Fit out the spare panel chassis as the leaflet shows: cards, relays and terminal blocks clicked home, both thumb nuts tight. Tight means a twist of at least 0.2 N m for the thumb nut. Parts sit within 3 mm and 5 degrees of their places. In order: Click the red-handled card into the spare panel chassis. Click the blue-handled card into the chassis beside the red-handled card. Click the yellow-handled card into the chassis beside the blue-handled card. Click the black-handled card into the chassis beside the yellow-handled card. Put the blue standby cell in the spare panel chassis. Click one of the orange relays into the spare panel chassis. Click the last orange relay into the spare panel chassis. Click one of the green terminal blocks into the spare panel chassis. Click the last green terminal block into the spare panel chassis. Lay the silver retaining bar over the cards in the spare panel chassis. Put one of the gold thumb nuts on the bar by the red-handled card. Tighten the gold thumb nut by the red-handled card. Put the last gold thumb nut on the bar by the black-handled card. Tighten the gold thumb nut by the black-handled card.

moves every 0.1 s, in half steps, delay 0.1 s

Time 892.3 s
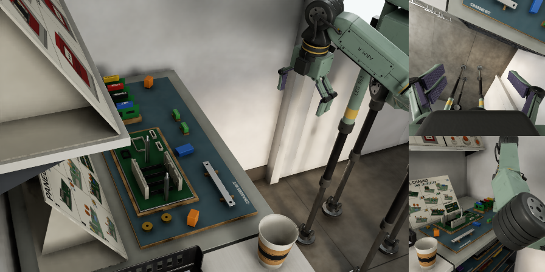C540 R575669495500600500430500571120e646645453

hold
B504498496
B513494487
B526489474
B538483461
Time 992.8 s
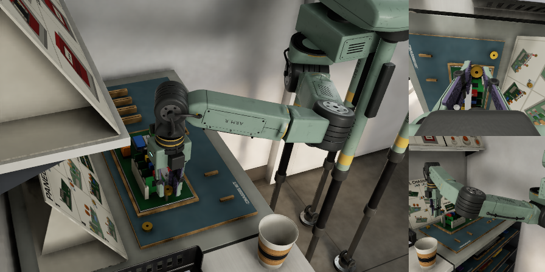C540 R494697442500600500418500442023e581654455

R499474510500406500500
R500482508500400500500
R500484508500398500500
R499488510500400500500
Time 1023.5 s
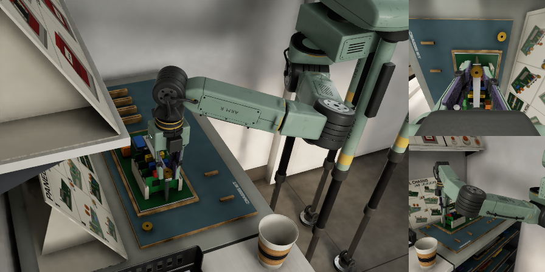C540 R493699455500600500402500479023e581657454

R501498498500584500500e501482504
R501498496500568500500
R501498498500554500500
R500498500500542500500
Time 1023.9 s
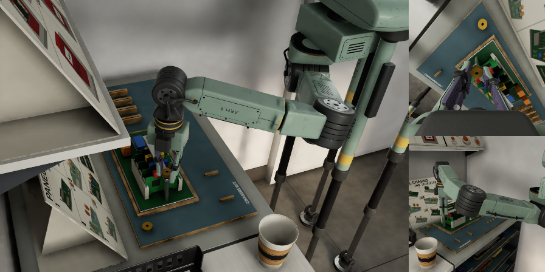C540 R493699455500600500405500530023e581655455

R500498500500532500500
R501498498498522499500
R501498498498516501500
hold
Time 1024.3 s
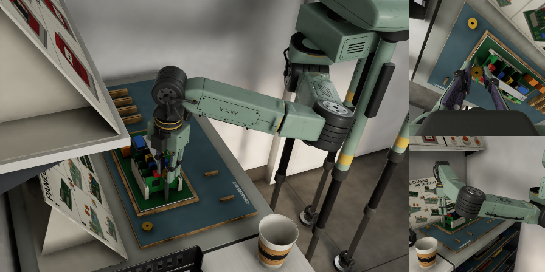C540 R493699455501600501415500552023e581656455

hold
R500500500500500500500
hold
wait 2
R500500500500498500514
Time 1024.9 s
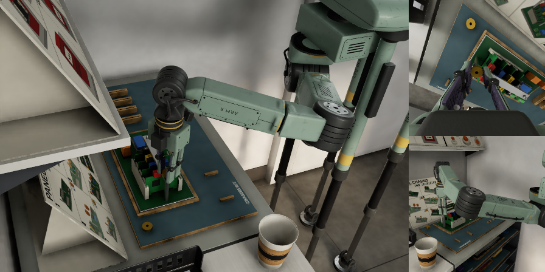C540 R493699455500600500417500556023e581657454

R500500500500498500508
hold
hold
hold
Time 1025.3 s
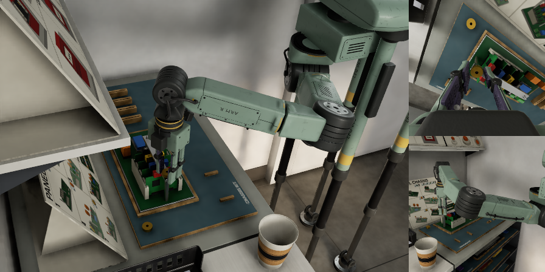C540 R493699455500600500416500555031e581656454

R501498498
R501494498500502500469
hold
hold
hold
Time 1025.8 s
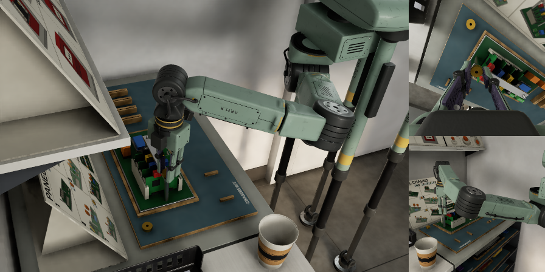C540 R493699455500600500417500556023e581656455

hold
R501500498500508500500
R501500498500520500500
R501500498500526500500
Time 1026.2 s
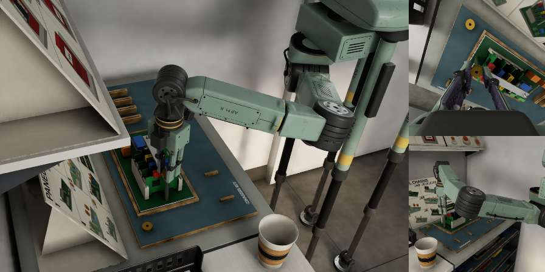C540 R493699455500600500419500559023e581656455

R502500501500528500500e501490502
R502500501500520500500
hold
hold
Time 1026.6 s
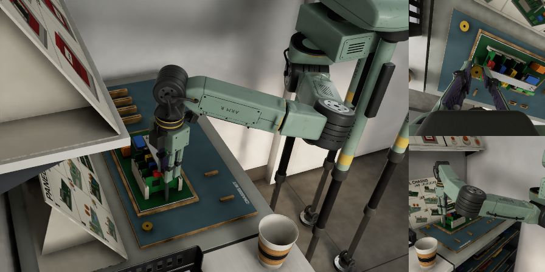C540 R493699455500600501429499570023e582656455

R501498498498514499500
R501498498498526499500
R500500500500522500500
hold
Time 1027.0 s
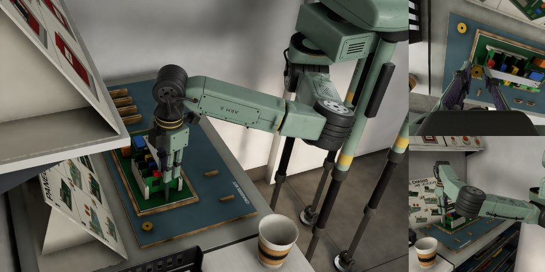C540 R493699455500600500437500578023e581656455

hold
R502500499500524500500
R502500499500544500500
R501500498500536500500
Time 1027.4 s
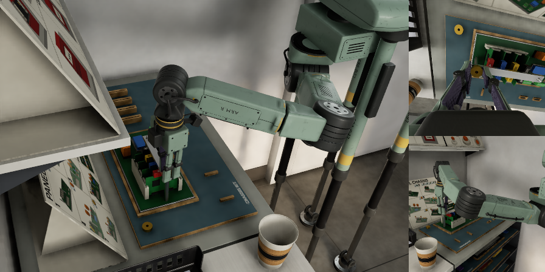C540 R493698455500600500447499585023e581657454

hold
hold
hold
R501500498498510499500
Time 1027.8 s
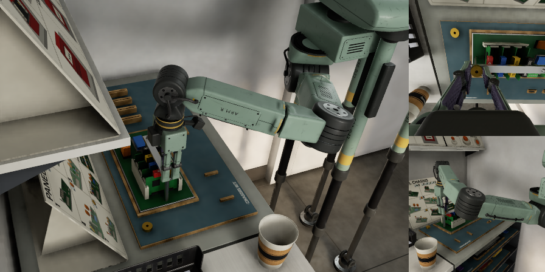C540 R493698455500600501457499590023e581658454

R501500498498516499500
R501500498500512500500
hold
R501500498500502500500
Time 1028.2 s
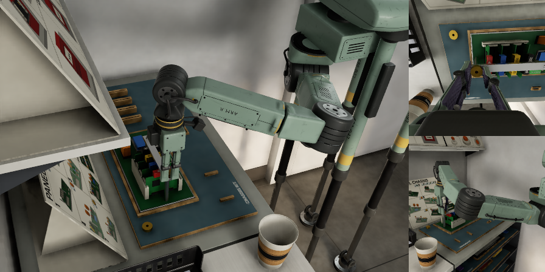C540 R493698455500600500464500593023e581658454

hold
hold
R501500498500508500500
R501500498500514500500
R501500498498512499500
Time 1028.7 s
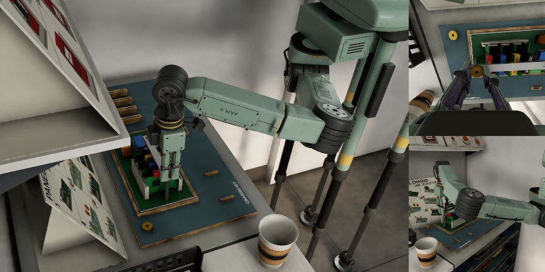C540 R493699455500600501468499595023e581658454

hold
hold
R501500498500500500515
R501500498500500500508
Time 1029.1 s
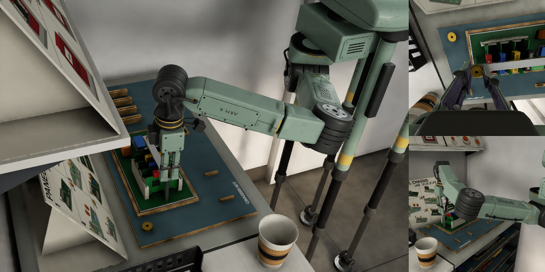C540 R493699455500600500471500596023e581658454

hold
hold
R499500502500494500500
R499500502500464500500
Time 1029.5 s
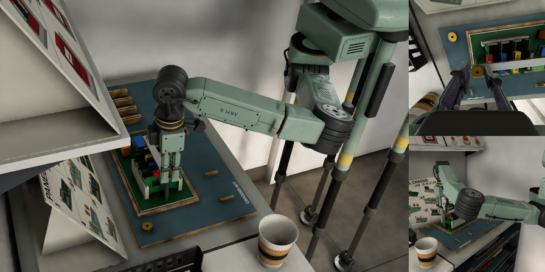C540 R493699455500600500471500596031e581658454

R500500500500430500500
R500500500500412500500
R500502500500408500500
R500502500500408500500
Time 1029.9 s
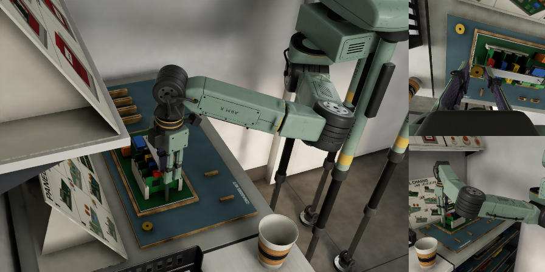C540 R493699455500600500434500575031e581656455

R500502500500416500500
R500500500500448500500
R500500500500480500500
hold
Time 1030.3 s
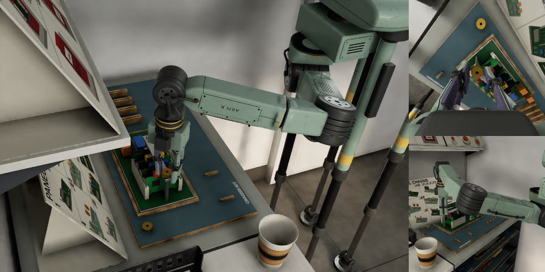C540 R493699455500600500404500529031e582653455

hold
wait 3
R498500499
hold
hold
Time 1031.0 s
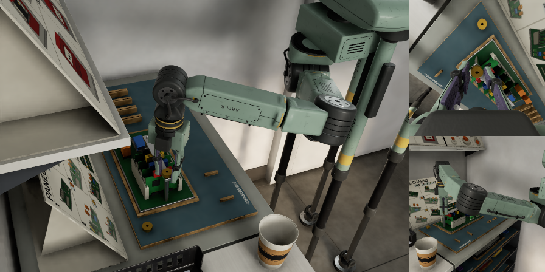C540 R493699455500600500404500527031e582653455

hold
R500500500500500500469
hold
hold
hold
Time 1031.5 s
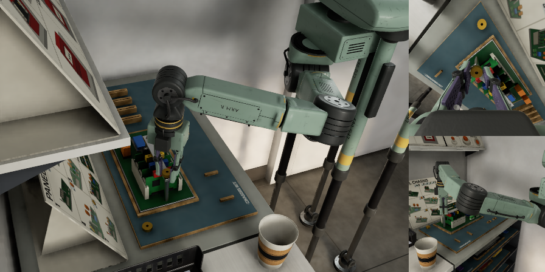C540 R493699455500600500404500527024e582653455

hold
hold
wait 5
R500500500500506500500
R500500500500518500500
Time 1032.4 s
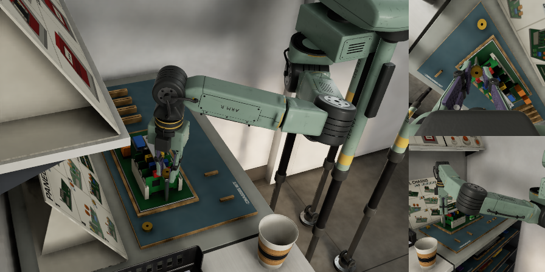C540 R493699455500600500404500527023e582653455

R500500500500526500500
R500500500500526500500
R500500500500518500500
R500500500500514500500
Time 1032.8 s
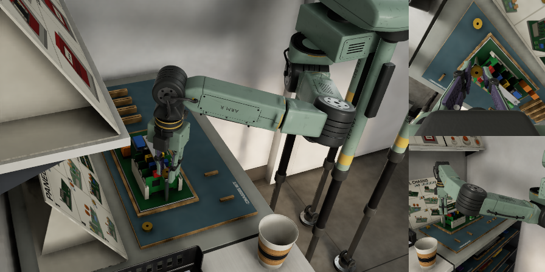C540 R493699455500600500409500541023e582654455

R500500500500500500500
hold
hold
hold
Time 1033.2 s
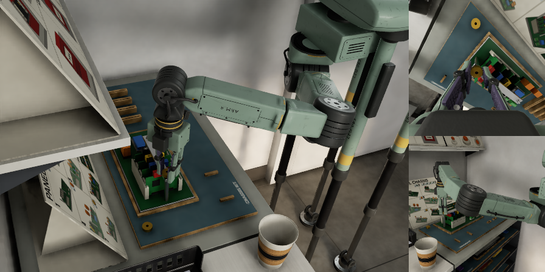C540 R493699455500600500410500544023e582654455

hold
R500500500500500500515
R500500500500500500514
hold
hold
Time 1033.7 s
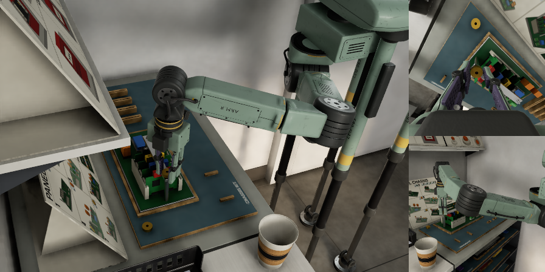C540 R493699455500600500410500543031e582654455

hold
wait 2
R500500500500496500500
hold
hold
